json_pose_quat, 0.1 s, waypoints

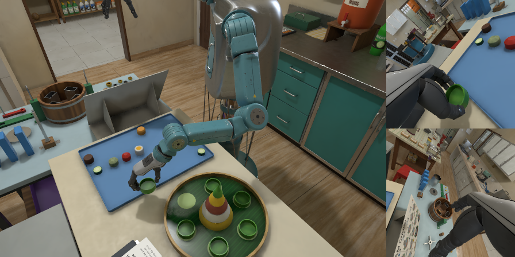R 504 35 479, 0 0 -100, 100 0 0, 96, tips 15 -12 123, 21 106 124, 4 106 125. L 387 576 79, 1 0 -100, -94 -33 -1, 52, tips 16 -14 125, 22 -81 126, 4 -81 125. Base. Camera 240 1146 813, -2 -76 -65, -100 3 0
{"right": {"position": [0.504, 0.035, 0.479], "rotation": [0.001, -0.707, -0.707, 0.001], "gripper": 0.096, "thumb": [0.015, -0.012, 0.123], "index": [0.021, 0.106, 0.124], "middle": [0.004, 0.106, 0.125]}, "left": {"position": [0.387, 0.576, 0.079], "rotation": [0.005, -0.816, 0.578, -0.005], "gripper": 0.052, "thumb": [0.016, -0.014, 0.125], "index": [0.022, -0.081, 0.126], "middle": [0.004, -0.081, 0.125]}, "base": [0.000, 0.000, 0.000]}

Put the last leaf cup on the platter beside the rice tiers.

{"right": {"position": [0.503, 0.035, 0.478], "rotation": [0.000, -0.707, -0.707, 0.000]}, "left": {"position": [0.310, 0.586, 0.079], "rotation": [0.004, -0.830, 0.558, -0.001], "gripper": 0.037, "thumb": [0.016, -0.024, 0.124], "index": [0.021, -0.075, 0.125], "middle": [0.004, -0.076, 0.124]}, "base": [0.000, 0.000, 0.001]}
